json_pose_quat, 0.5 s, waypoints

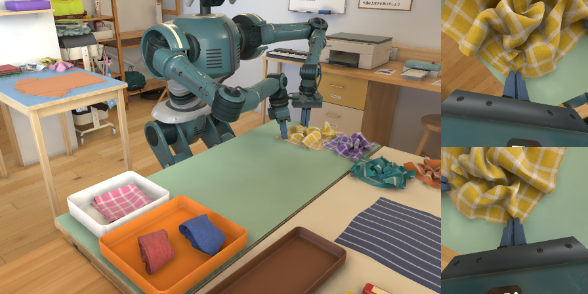R 326 103 15, 14 14 -98, 70 -71 0, 3. L 320 255 14, 2 -3 -100, -75 -66 1, 2. Base. Camera 1028 -982 565, -62 66 -42, 73 69 -1
{"right": {"position": [0.326, 0.103, 0.015], "rotation": [0.040, -0.921, -0.377, -0.093], "gripper": 0.003}, "left": {"position": [0.320, 0.255, 0.014], "rotation": [0.011, 0.911, -0.412, 0.018], "gripper": 0.002}, "base": [0.000, 0.000, 0.000]}

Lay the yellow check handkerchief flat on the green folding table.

{"right": {"position": [0.326, 0.097, 0.033], "rotation": [0.041, -0.920, -0.378, -0.093], "gripper": 0.004}, "left": {"position": [0.320, 0.254, 0.034], "rotation": [0.011, 0.911, -0.412, 0.015], "gripper": 0.003}, "base": [0.001, 0.000, 0.000]}
